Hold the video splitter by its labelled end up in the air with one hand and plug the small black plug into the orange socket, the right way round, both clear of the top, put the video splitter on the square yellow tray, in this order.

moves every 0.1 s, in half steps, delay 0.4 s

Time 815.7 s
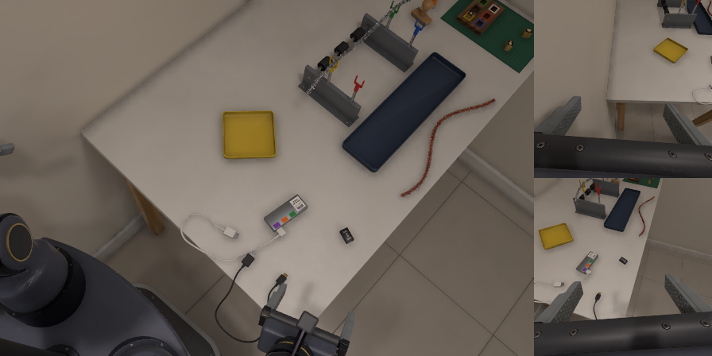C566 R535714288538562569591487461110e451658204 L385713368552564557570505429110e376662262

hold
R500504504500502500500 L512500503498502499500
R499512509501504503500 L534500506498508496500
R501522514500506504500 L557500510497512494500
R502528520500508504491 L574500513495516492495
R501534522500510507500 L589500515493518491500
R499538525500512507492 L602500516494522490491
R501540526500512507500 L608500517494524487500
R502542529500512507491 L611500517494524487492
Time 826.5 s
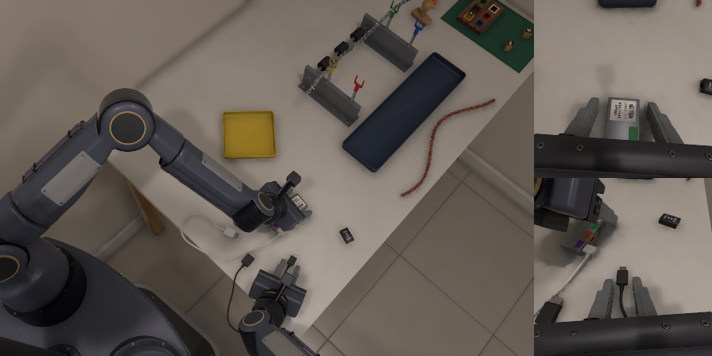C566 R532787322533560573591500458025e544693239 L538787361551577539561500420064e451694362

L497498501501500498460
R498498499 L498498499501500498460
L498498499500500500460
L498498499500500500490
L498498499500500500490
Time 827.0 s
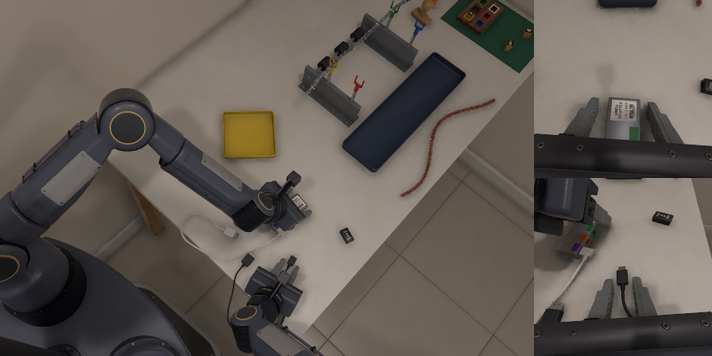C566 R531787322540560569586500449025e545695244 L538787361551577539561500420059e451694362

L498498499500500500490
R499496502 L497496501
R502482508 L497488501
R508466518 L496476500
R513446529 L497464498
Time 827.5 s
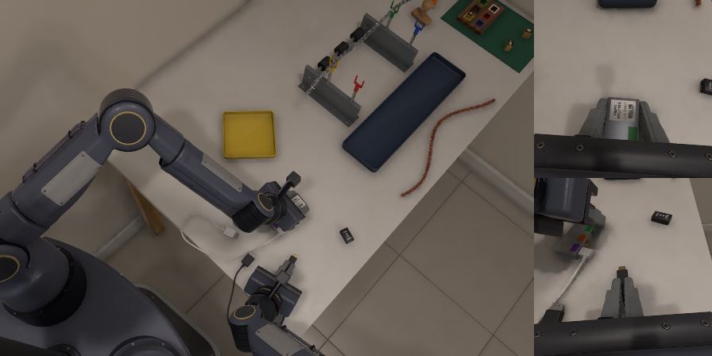C566 R531787322541560569586500449004e546695244 L538787361551577539561500420041e451694362

R516436535501498498500 L496454500
R514430539501488498500 L492448505500504500500
R511432541500478500500 L489444510500510500500
R499450534500470500500 L485452517500516500500
R490470524500464500500 L482458522500518500500
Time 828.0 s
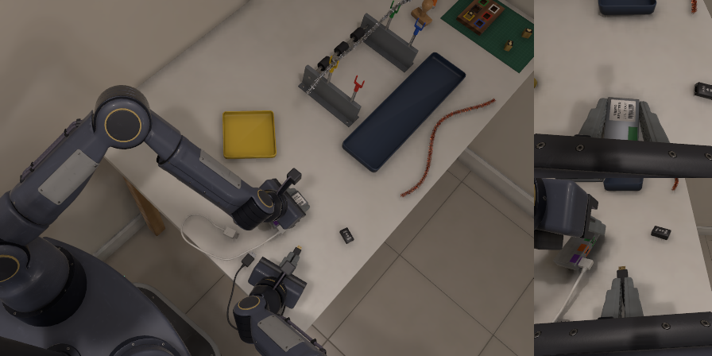C566 R533781325541560569586500449004e542687245 L538784361551577539561500420041e450691362

R486482515500462500500 L480466523500520500500
R486486512500462500500 L481470521500520500500
R485486514503462499500 L480474518500518500500
R485486514503462499500 L484478516500514500500
R486486512500464500500 L488484512500510500500
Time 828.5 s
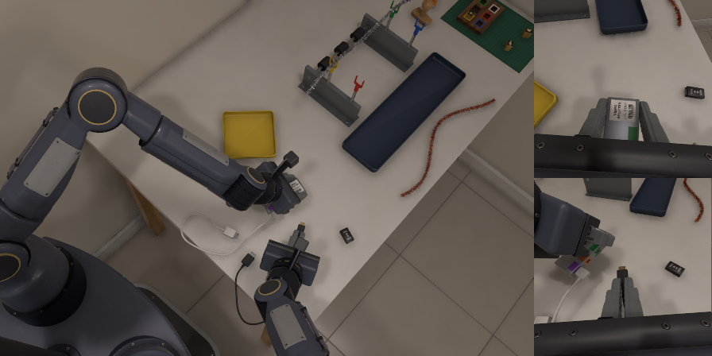C566 R535767335524560576595500470004e532674240 L535771365555577533551500414041e441683366

R486484512500464500500 L490488508500508500500
R484486511500464500500
R485486510502462501500
R485486510502464501500e525554489 L497498501
R486488512500468500500e524548498
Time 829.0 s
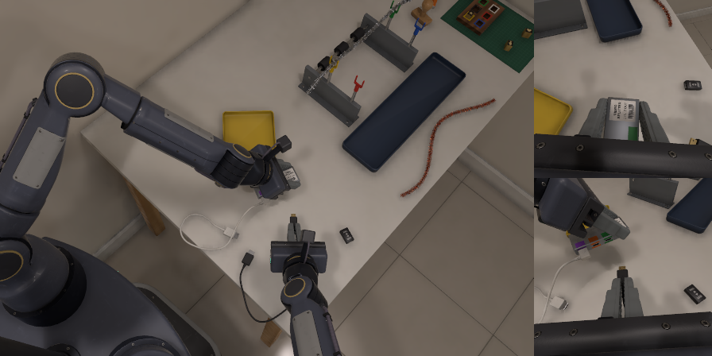C566 R531764338498560580600500503004e535680230 L532765369559577525539500408041e432680370

R481498524501476498500e523534520
R477508535500482500500e523526539
R480514534500490500500
R485512529
R491506516
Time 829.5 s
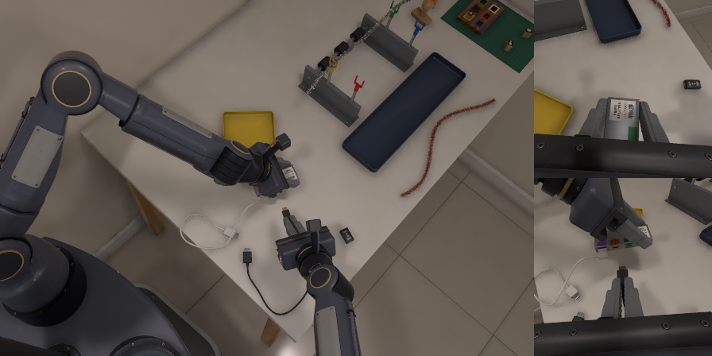C566 R528761341473560576594500533004e540691226 L531765369559576525538500408041e431679371

hold
hold
hold
hold
hold
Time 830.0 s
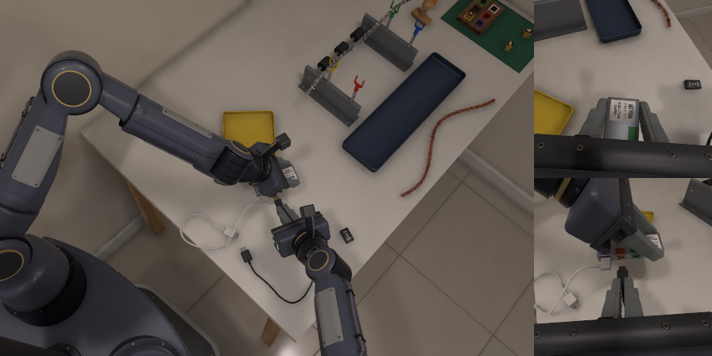C566 R525764348469559574592500539004e544695234 L531765369559577525538500408041e431679371

R496498502
R494498506
R491498511
R489498514
R492498514
R494498510
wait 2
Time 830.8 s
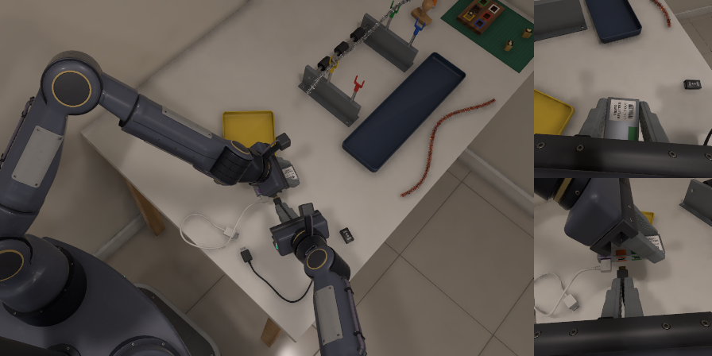C566 R524764349469559574592500539004e544695235 L531765369559577525538500408041e431679371

hold
R497500501
R496500502
L497498498
R494498503 L498498496
R492498505 L499498495
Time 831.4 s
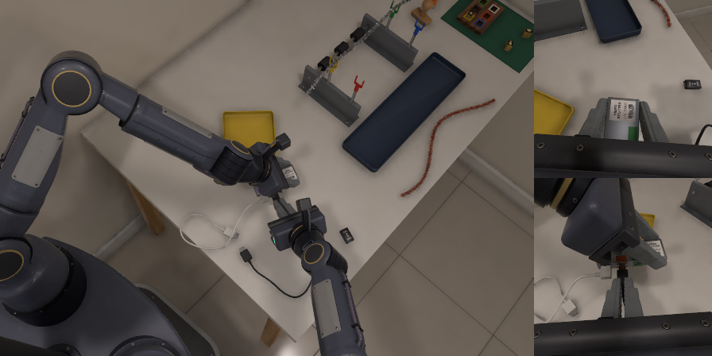C566 R523764352469559574592500539004e545694238 L531765369559577525538500408041e431679371

R494498506 L500498496498500499500
R494498506 L501498494
hold
L501496491
hold
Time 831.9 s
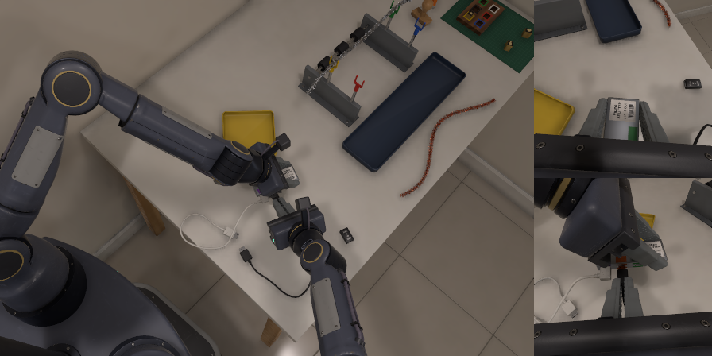C566 R523764352469560574592500538004e545694239 L531765369559577525538501408041e431679371

hold
R496498500 L499498495
R497498494 L498498496498500499500
R498498492
R500498493 L497498501
R498498499
R496500502
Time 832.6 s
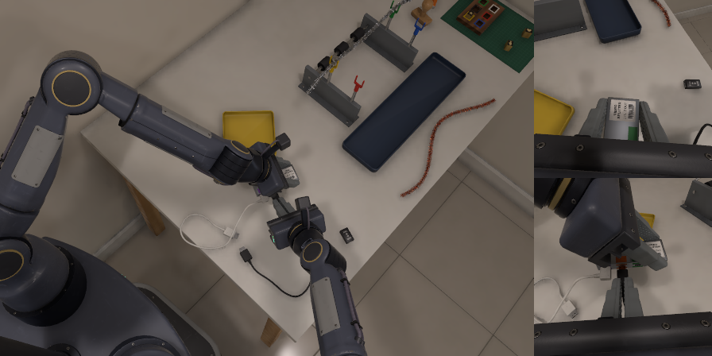C566 R523764352469560574592500538004e544694239 L531765369560577524538500407041e431679371

R494500506
R494498506 L498498499
R494496506 L498498496
R494496506 L500498493
L500498493498498499500
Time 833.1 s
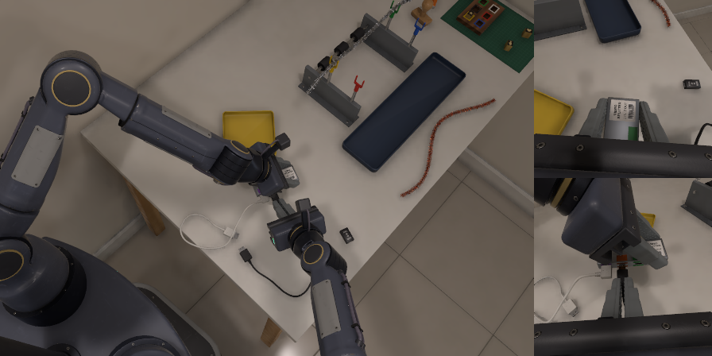C566 R523764352469559574592500539004e545694238 L531765369560576524538500408041e431679371

hold
R495498504
L501496491
hold
R496498502 L500496493
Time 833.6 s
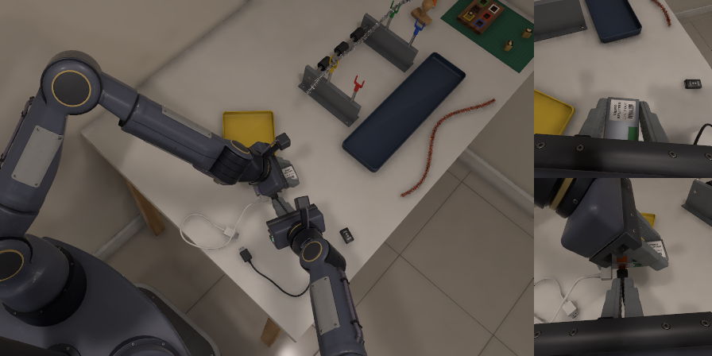C566 R523764352469560574592500539004e544694239 L531765370559577525538500408041e431679371

R497498501 L499498495498500499500
hold
R499498502
hold
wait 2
R498498503
